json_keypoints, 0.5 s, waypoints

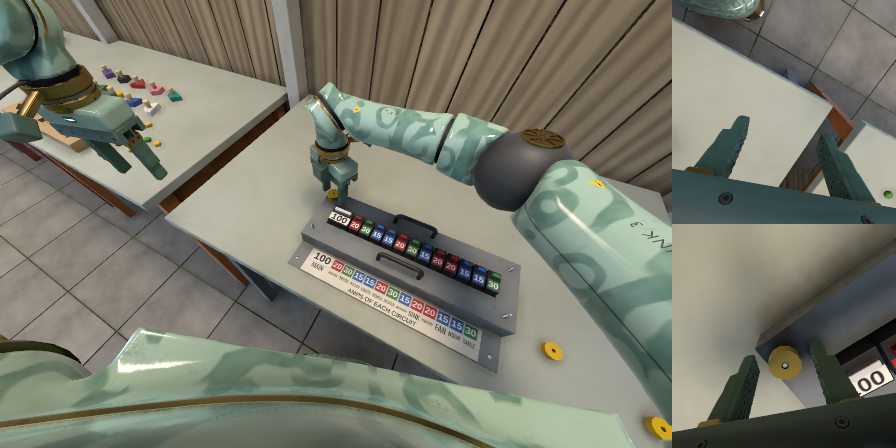R 513 74 63, 0 -1 -100, -67 -74 1, 51. L 388 407 211, -1 0 -100, 7 100 0, 66. Base. Head 9 56. Camera 140 11 491, 55 9 -83, 15 -99 0
{"right": {"points": [513.2, 75.9, 183.3, 537.2, 100.5, 63.0, 489.7, 47.7, 63.6]}, "left": {"points": [389.7, 406.8, 330.9, 391.5, 449.9, 210.9, 385.5, 363.9, 210.9]}, "base": [0.0, 0.0, 0.000], "head": [0.155, 0.983]}

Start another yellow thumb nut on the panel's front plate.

{"right": {"points": [507.5, 66.6, 226.8, 531.1, 94.1, 107.1, 485.8, 39.3, 106.6]}, "left": {"points": [389.6, 406.8, 330.9, 391.4, 449.9, 210.9, 385.4, 363.9, 210.9]}, "base": [0.0, -0.2, 0.000], "head": [0.152, 0.982]}
